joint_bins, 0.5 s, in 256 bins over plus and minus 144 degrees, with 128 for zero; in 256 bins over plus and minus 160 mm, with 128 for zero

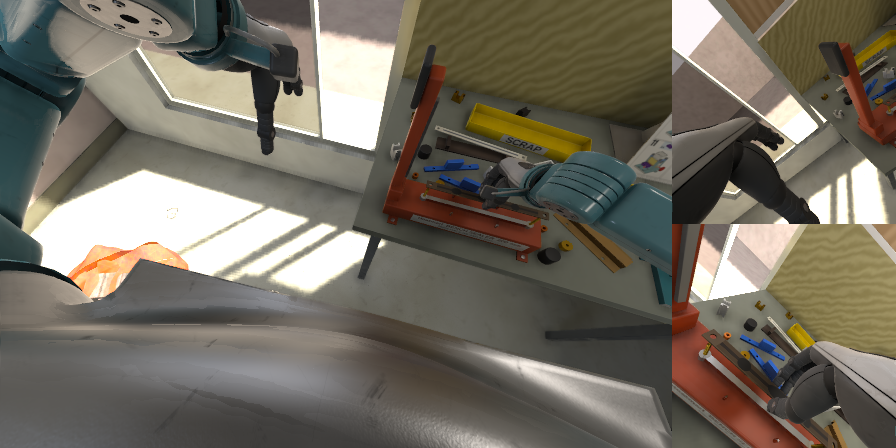R joints 55 56 -67 123 29 -78 71, 467 -231 906, 0 0 -100, 100 -8 0, 15, tips 15 31 125, 24 61 125, 7 61 126. L joints 81 42 -53 142 63 -115 81, 387 158 1107, 0 0 -100, -100 0 0, 96, tips 15 12 123, 21 -106 124, 4 -106 125. Torso joints 326. Base. Camera 121 14 1360, 42 10 -90, 24 -97 0

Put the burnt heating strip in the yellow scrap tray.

128 128 128 127 128 128 128 1 128 128 128 128 128 128 128 128 128 128 128 128 127 128 128 127 255 128 128 128 128 128 128 128 128 128 128 136 125 128
